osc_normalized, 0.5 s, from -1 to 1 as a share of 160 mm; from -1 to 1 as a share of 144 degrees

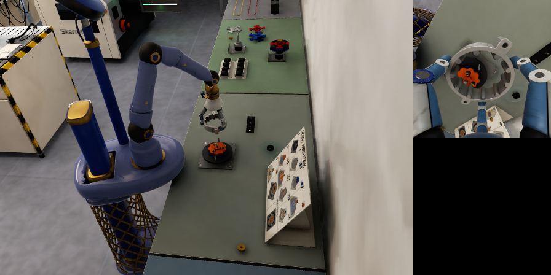R 411 158 154, 0 1 -100, 100 -6 0, 111, tips 0 -67 148, 54 30 147, -53 31 147. Base. Camera 257 -1249 1249, 5 76 -65, 98 -15 -9

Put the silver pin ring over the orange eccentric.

[-0.080, -0.505, -0.107, 0.000, 0.000, -0.085, -0.35, 0.000, 0.000, 0.000, 0.000, 0.000, 0.000, 0.000, 0.000, 0.000, 0.000, 0.000, 0.000]
